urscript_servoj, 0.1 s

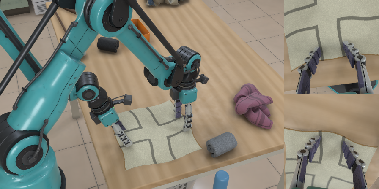R joints 23 48 145 0 90 21, 541 -398 19, 0 0 -100, -69 -72 0, 60. L joints -51 43 159 -3 67 8, 389 -249 24, 28 -27 -92, -69 -72 0, 60. Torso joints 181. Camera -363 -686 937, 68 33 -65, 43 -90 -1
servoj([0.4043, 0.8411, 2.5267, -0.0033, 1.5644, 0.3598]) # right
rq_move(124) # right
servoj([-0.8969, 0.7530, 2.7827, -0.0563, 1.1700, 0.1400]) # left
rq_move(123) # left
set_torso([0.181])

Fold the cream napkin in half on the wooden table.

servoj([0.4039, 0.8465, 2.5303, -0.0044, 1.5668, 0.3600]) # right
rq_move(125) # right
servoj([-0.8973, 0.7534, 2.7796, -0.0564, 1.1711, 0.1405]) # left
